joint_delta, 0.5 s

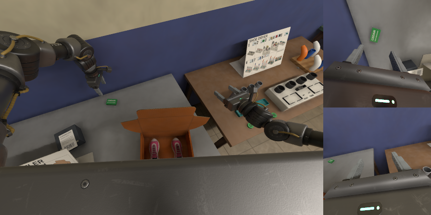R joints 22 65 -73 108 29 -13 56, 522 -347 259, 89 34 -31, 36 -93 0, 80. L joints 83 21 -126 52 -55 17 35, 628 327 187, 0 0 -100, -100 6 0, 75. Torso joints 945. Base. Camera 110 -3 843, 49 -2 -87, -5 -100 0

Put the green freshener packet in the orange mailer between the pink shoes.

B500500499
